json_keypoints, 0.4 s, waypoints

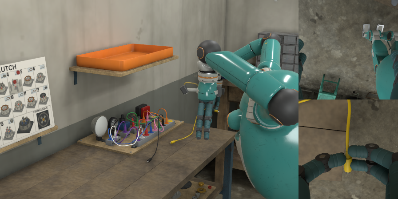R 315 -578 94, 7 -2 -100, -10 -100 1, 3, tips 0 -11 130, 12 8 130, -12 10 131. L 232 371 325, 0 0 -100, 0 -100 0, 126, tips 0 75 145, 12 -74 147, -12 -74 147. Base. Camera 77 1616 752, 25 -93 -26, -97 -26 0
{"right": {"points": [305.7, -575.3, 213.4, 315.7, -566.2, 93.6, 313.5, -589.0, 93.9], "thumb": [0.0, -11.4, 129.6], "index": [11.5, 7.6, 129.6], "middle": [-11.5, 9.6, 131.3]}, "left": {"points": [232.2, 370.8, 445.1, 232.3, 297.7, 325.1, 232.4, 443.8, 325.1], "thumb": [0.0, 75.1, 145.4], "index": [11.5, -74.0, 146.6], "middle": [-11.5, -74.0, 146.6]}, "base": [0.0, 0.0, 0.000]}

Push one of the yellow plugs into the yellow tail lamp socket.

{"right": {"points": [356.8, -559.4, 211.3, 418.8, -550.6, 108.5, 418.6, -570.6, 108.6], "thumb": [0.0, 9.6, 113.6], "index": [11.5, -8.4, 119.6], "middle": [-11.5, -10.4, 118.3]}, "left": {"points": [232.5, 370.3, 445.2, 232.5, 297.3, 325.2, 232.7, 443.4, 325.2]}, "base": [0.0, 0.1, 0.000]}
